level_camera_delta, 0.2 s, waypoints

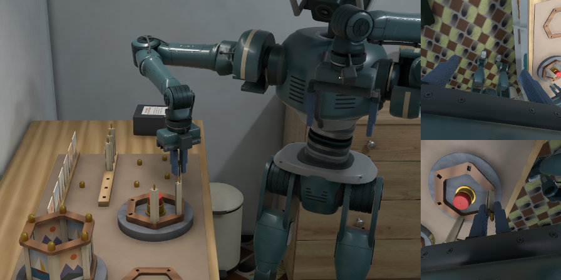R -69 785 1507, 0 100 0, 84 0 54, 14. L 272 495 1159, 0 100 0, -93 0 38, 110. Base. Camera 934, 1 42 91, 100 -2 0

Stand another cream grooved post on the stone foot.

R500505500500500500496 B500500500
